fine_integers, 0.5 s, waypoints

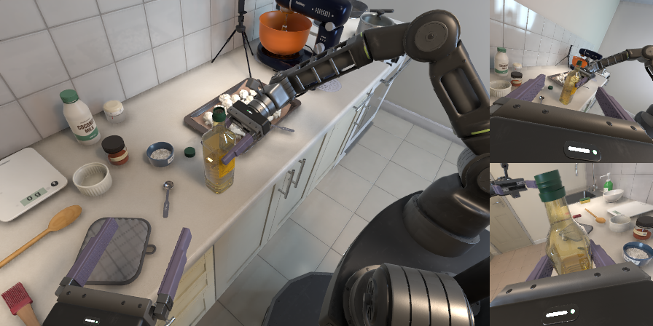R 551 155 149, -1 94 -34, 100 1 0, 67. L 399 417 263, 59 -80 -7, -80 -59 10, 110. Camera 170 466 653, 45 -50 -74, -69 -72 7
55125,15529,14927,-14479,-14706,-10164,6736,39907,41725,26293,17405,-7742,15423,11000

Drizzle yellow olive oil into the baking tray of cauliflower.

55107,15024,17288,-14955,-14218,-10185,6080,39952,41720,26284,17406,-7756,15432,11000
